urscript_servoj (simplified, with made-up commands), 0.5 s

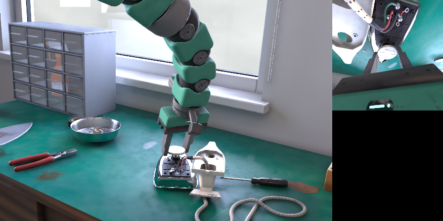R joints -11 19 26 14 -6 19 -91, 665 -135 62, 18 29 -94, -86 52 -1, 48. Torso joints 330. Camera -94 -589 434, 80 52 -29, 55 -83 5
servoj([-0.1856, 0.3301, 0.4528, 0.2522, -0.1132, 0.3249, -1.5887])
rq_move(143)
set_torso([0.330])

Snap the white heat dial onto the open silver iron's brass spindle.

servoj([-0.1882, 0.3336, 0.4541, 0.2513, -0.1063, 0.3230, -1.5957])
rq_move(171)
